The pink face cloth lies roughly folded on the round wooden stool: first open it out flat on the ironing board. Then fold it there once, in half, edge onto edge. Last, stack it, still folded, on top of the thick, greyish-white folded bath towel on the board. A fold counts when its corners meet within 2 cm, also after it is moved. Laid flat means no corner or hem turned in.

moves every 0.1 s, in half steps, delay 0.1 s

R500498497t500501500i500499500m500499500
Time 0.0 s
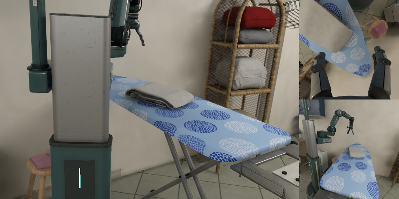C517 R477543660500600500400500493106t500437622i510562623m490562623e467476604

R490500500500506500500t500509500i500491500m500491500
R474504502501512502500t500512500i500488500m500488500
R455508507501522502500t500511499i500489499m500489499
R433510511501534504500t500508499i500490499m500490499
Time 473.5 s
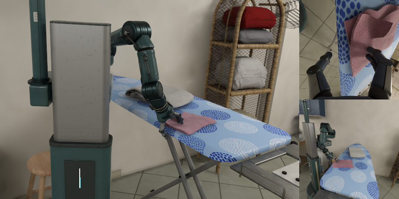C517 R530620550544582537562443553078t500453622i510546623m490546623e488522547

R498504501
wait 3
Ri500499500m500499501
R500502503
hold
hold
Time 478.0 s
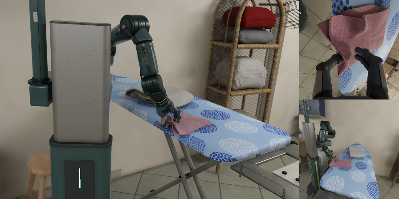C517 R530612549544582537562443554023t500481622i510519623m490519623e485516549

Rt500505500i500495500m500495500
Rt500504500i500495500m500495500
Rt500505500i500495500m500495500
Rt500504500i500495500m500495500
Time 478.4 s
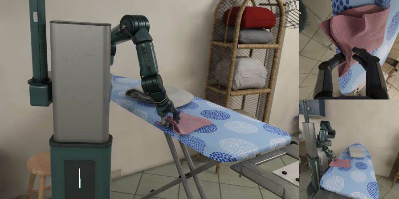C517 R530612549544582537562443554012t500487622i510513623m490513623e485516549

Rt500508497i500493498m500493498
Rt500519490i500484493m500484493
Rt500525485i500479490m500480490
R497500500t500520488i500483492m500484492
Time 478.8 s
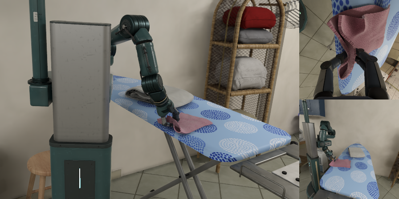C517 R530612549544582537562443554003t500491621i510509623m490508623e485515549

Rt500518490i500486493m500487493
Rt500515492i500487494m500488494
R498502501t500514493i500489495m500489495
R497502500m500490495
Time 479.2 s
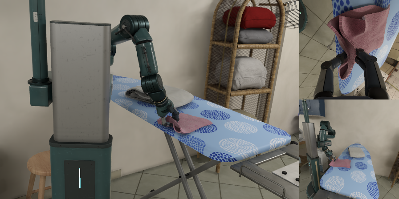C517 R529612549544582537562443554002t500492621i510509623m490508622e485516549

R499502498t500513494m500490496
Ri500489496
Rt500512494i500490496m500491496
R498500501
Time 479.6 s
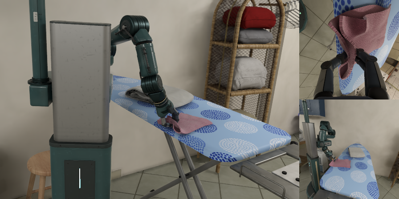C517 R529612548544582537562443553002t500491622i510509623m490508623e485516549

Rt500511495
hold
Ri500491496m500492497
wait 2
R505484506496500505500
R511468511490500510500t500510495
